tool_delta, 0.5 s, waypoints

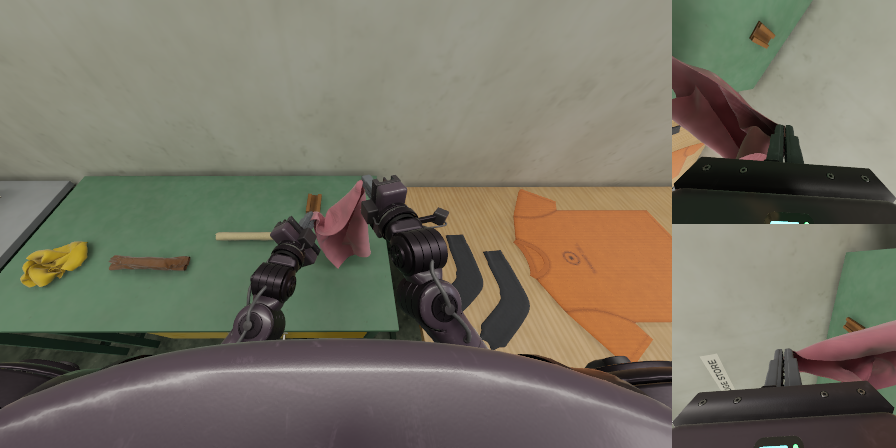R 70 360 353, -28 23 93, 5 97 -22, 2. L -67 474 337, 24 29 93, -55 -75 37, 2. Base. Head 0 56. Camera 1643, 0 83 56, 100 0 0

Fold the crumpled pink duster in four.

R523527494494505501498 L508529488501505530499 B500500500 E500498
